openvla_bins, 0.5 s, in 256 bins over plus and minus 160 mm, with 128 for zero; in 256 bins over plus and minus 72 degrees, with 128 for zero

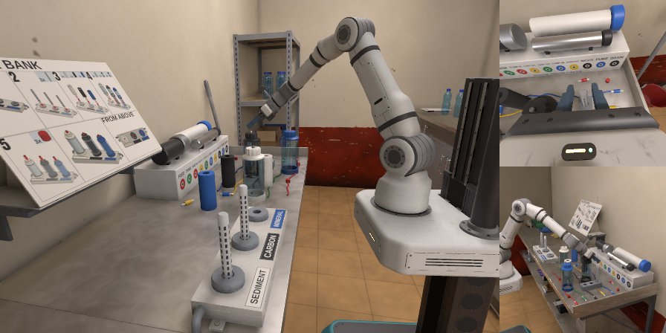R 5 -190 1304, -72 58 37, 23 -30 92, 33. Base. Camera 413, -3 -95 -30

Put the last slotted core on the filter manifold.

125 151 136 128 128 128 77 128 128 128
